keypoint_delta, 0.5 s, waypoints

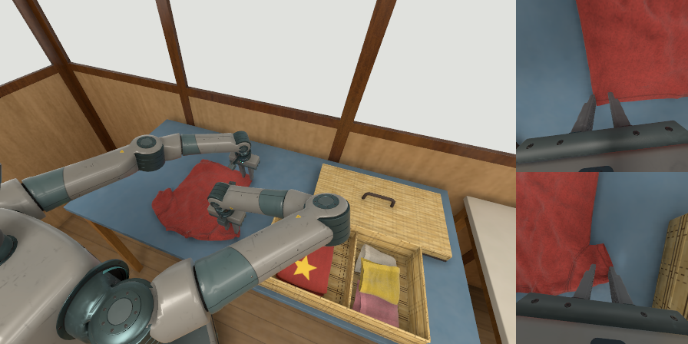R -99 843 489, 5 99 13, 93 0 -38, 31. L -44 843 778, 8 98 19, -92 0 38, 30. Base. Camera 1658, 1 72 69, 100 -1 0

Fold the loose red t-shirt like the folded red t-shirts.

R500520500 L501519499 B500500500
